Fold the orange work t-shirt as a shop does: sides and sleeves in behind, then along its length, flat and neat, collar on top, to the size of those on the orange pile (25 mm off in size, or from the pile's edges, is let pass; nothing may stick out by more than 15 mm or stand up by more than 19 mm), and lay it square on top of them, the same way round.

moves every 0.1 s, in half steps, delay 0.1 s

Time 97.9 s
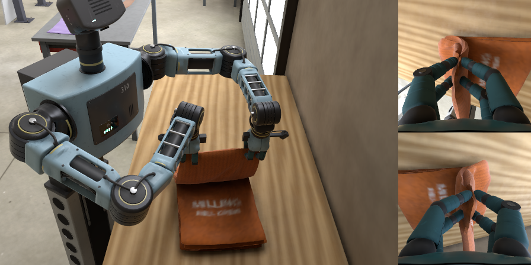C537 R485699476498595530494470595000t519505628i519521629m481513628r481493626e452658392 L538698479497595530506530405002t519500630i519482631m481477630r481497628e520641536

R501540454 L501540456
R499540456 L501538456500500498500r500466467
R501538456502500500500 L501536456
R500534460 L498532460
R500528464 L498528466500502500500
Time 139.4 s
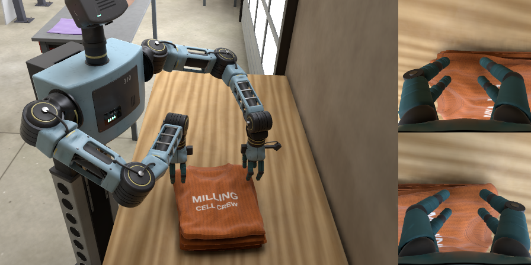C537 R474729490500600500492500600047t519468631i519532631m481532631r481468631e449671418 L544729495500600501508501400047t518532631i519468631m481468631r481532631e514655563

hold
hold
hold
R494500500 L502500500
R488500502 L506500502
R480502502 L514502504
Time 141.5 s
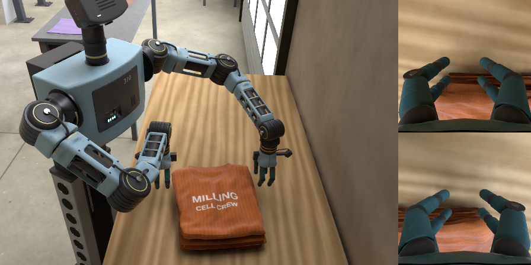C537 R461740494500600500492500600047t519468631i519532631m481532631r481468631e445678420 L555741499500600501508501400047t518532631i519468631m481468631r481532631e515659558

R516514500 L480512498
R518506500 L476506498
R516500500 L478502498
R514500500 L482500498
R508500500 L488498498
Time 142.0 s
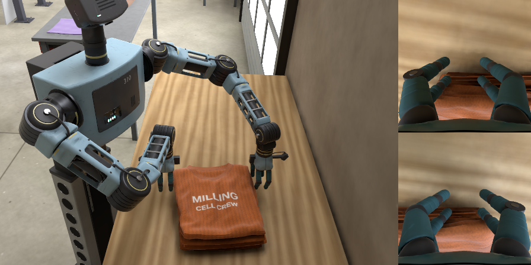C537 R464744494500600500492500600047t519468631i519532631m481532631r481468631e445678421 L552744499500600500508500400047t518532631i519468631m481468631r481532631e514660559

hold
hold
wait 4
L498496500
hold
hold
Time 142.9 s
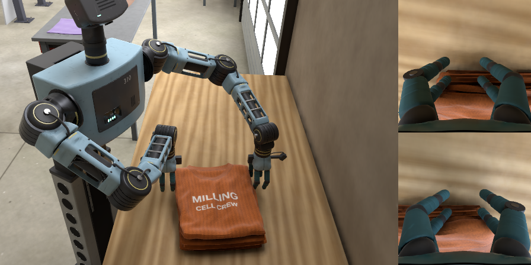C537 R466744495500600500492500600047t519468631i519532631m481532631r481468631e446678421 L551744499500600500508500400047t518532631i519468631m481468631r481532631e514660560

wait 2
R498496500 L496496500
R498494500 L496494500
R498492500 L496490500
R498490500 L496488500
R498488500 L496488500
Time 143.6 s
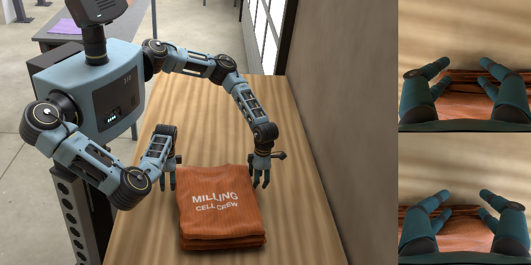C537 R466743495500600500492500600047t519468631i519532631m481532631r481468631e446678421 L551743499500600500508500400047t518532631i519468631m481468631r481532631e514660560

R500486498 L496488500
R502488498 L494486498
R504488498 L492486498
R506490500 L488488498
R508490500 L486490498
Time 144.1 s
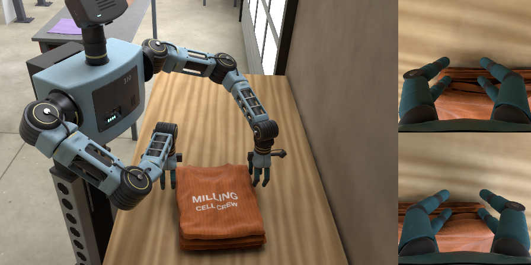C537 R466741495500600500492500600047t519468631i519532631m481532631r481468631e446677421 L550740499500600500508500400047t518532631i519468631m481468631r481532631e514659561

R508494502 L486494498
R510496500 L486496500
R510498500 L486496500
R510498500 L486496500
R508498500 L486498498
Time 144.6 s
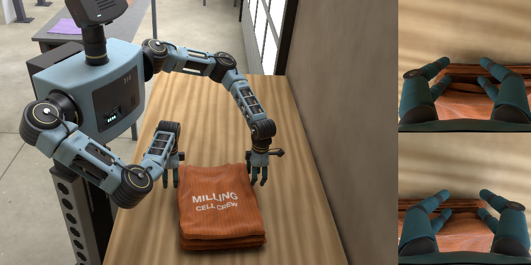C537 R469740495500600500492500600047t519468631i519532631m481532631r481468631e447677422 L548739499500600500508500400047t518532631i519468631m481468631r481532631e514659562

R506498500 L488498500
hold
hold
hold
hold
R492500500t500488500i500511500m500511500r500487500 L502498498t500512499i500488500m500488500r500512500
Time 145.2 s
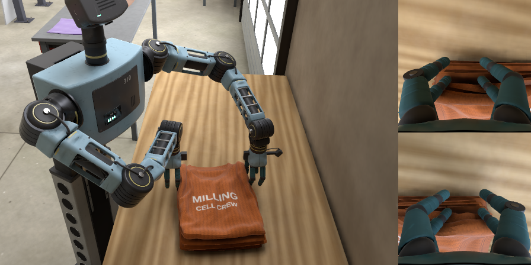C537 R470739495500600500492500600047t519468631i519532631m481532631r481468631e447676422 L546739499500600500508500400047t518532631i519468631m481468631r481532631e513659563

R486500500t500479500i500521500m500521500r500475499 L508498498t500520499i500479500m500480500r500521500
R480500498r500472498 L514498500t500519500
R476498498t500489499i500513499r500485499 L520498502m500488500
R472498498r500497500 L524498502
R470496498r500503501 L524498500r500502500
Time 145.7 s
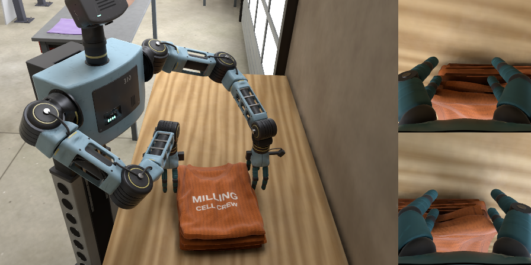C537 R467739495500600500492500600087t519448631i519551631m481551632r481444630e447677422 L549739499500600500508500400087t518552631i519449631m481449631r481551631e514659562

R472492496 L522492500
R476484496r500502500 L518486498
R482474496 L514474498
R488466496r500501500 L508466496
R496462494 L500462496
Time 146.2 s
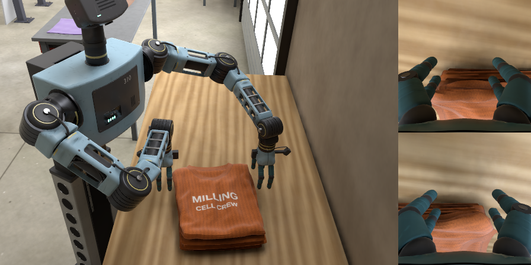C537 R463736494500600500492500600088t519448631i519552631m481552631r481447631e446677420 L554737499500600500508500400089t518553631i519448631m481448631r481552631e514658560

R502464492 L492462494
R510466492 L486464492
R518468490 L480466490
R524470488 L474468490
R528470488 L470470488
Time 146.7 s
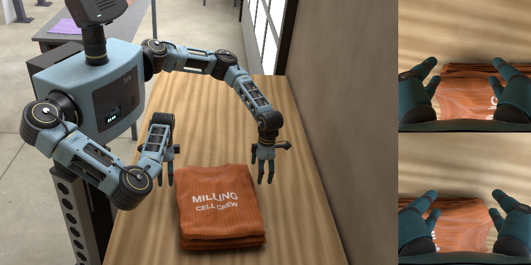C537 R465729492500600500492500600088t519448631i519552631m481552631r481447631e448674418 L551729497500600500508500400089t518553631i519448631m481448631r481553631e515655562

R528474488 L468472488
R528476488 L468474488
R528478488 L468476488
R528480488 L468480490
R530482488 L466482488
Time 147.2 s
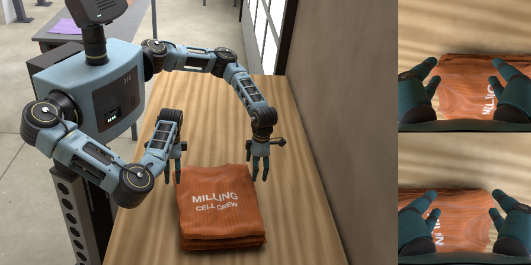C537 R471724490500600500492500600088t519448631i519552631m481552631r481447631e449671417 L546724495500600500508500400089t518553631i519448631m481448631r481553631e515654563

R530484490 L466484488
R528486490 L466484488
R528488490 L468486490
R526490492500502498500 L470490492
R522492492 L472492492
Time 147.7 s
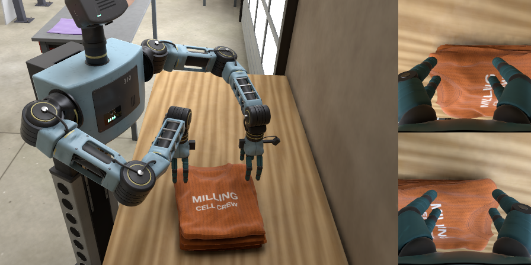C537 R478721488500600500492500600088t519448631i519552631m481552631r481447631e450669417 L540721493500600500508500400089t518553631i519448631m481448631r481553631e515654564

R516494494 L478494494e504492494
R512496496 L482496494e504492494
Le502498496
R502498498 L492498498
hold
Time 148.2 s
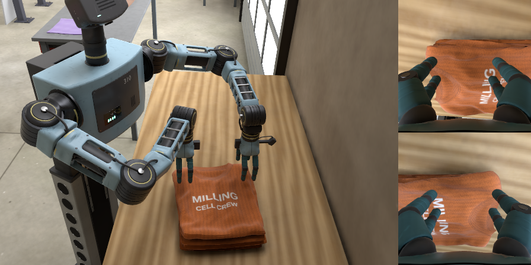C537 R481720487500600500493500600088t519448631i519552631m481552631r481447631e451668417 L536721491500600500508500400089t518553631i519448631m481448631r481553631e515652564

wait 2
L496500504t500489500i500513500m500512500r500488500
L494500510t500488500
L490502520498500498500t500489500i500512500m500512500r500488500
L486504526t500489500i500512500m500512500r500488500
L484508532496500500500t500488500i500512500m500512500r500488500
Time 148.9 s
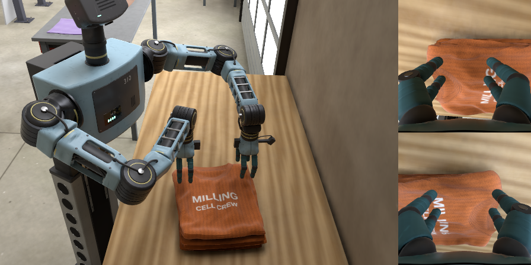C537 R481720487500600500493500600088t519448631i519552631m481552631r481447631e451668417 L536721493500600500508500400067t518542631i519459631m481458631r481542631e514653565

L484510534496500500500t500488500i500512500m500512500r500488500
L484512534496500500500t500497499i500505499m500505499r500495499
L484516534496500500500t500486497i500521495m500521495r500479495
L484518530494500500500t500496499i500506499m500506499r500494499
L486518528t500484496i500522494m500522494r500478494
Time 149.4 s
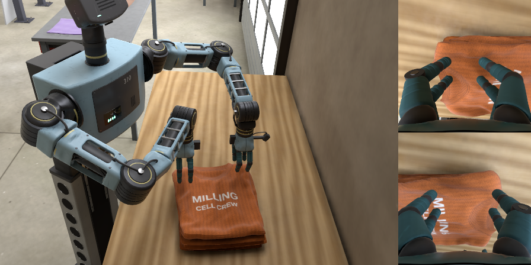C537 R481720487500600500493500600088t519448631i519552631m481552631r481447631e451668417 L533723500501600497508496400040t518529631i519473630m481473630r481528630e511652573

L488520524494500500500t500503501i500494502m500494502r500505502
L490520520
L490522518496500500500
L490526516496500500500t500503501
L490530514494500500500
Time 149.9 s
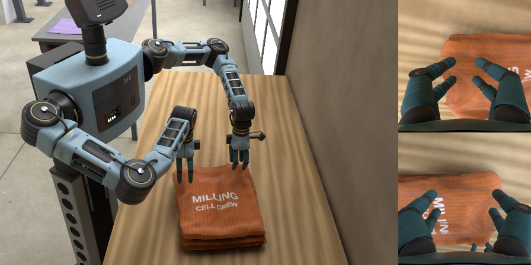C537 R481720487500600500493500600088t519448631i519552631m481552631r481447631e451668417 L531728505501600493508493401033t518525630i519476630m481476631r481524630e507652578

L492532512
L492532510494500498500
L494530506
L494524504
L496518502498500500500
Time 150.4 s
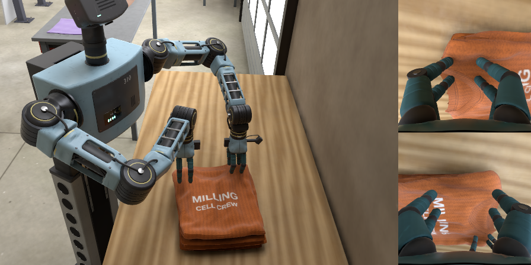C537 R481720487500600500493500600088t519448631i519552631m481552631r481447631e451668417 L529734507501599489508489401036t518526631i519474631m481474631r481526631e505653581

L496510500498500500500
hold
hold
hold
hold
L498500500
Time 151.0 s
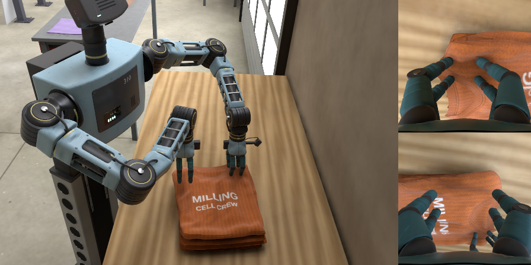C537 R481720487500600500493500600088t519448631i519552631m481552631r481447631e451668417 L529737507501599488508488401036t518526631i519474631m481474631r481526631e505653581

L498502500
L498504500
L498506500
L498508498
L498508498
hold
